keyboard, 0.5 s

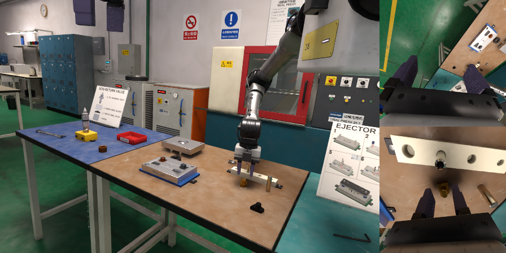R 243 384 853, 0 100 0, 95 0 -31, 37. L -194 -83 537, -3 100 5, 24 -4 97, 94. Base. Camera 439, 1 24 97, 100 -6 0

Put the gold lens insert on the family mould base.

R> a3 f24 s11 q2 x12
